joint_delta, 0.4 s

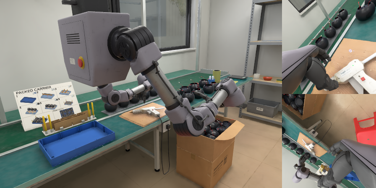R joints 16 25 95 90 -100 107, 477 -184 247, -6 98 18, 0 18 -98, 83, tips 15 -2 125, 25 96 126, 5 96 125, -15 96 122, -38 94 107. L joints 18 -4 80 -37 -81 62, 546 329 119, 0 0 -100, -48 -88 0, 62, tips 15 -8 125, 24 -86 125, 5 -85 125, -14 -86 122, -36 -86 109. Torso joints 539. Base. Camera -385 -732 605, 62 72 -29, 75 -66 -4

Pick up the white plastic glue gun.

R500499497498500497499t500500500i500500500m500500500r500500500l500501500 L498501485499514510501t500500500i500500500m500500500r500500500l500499500 T501 B500500500
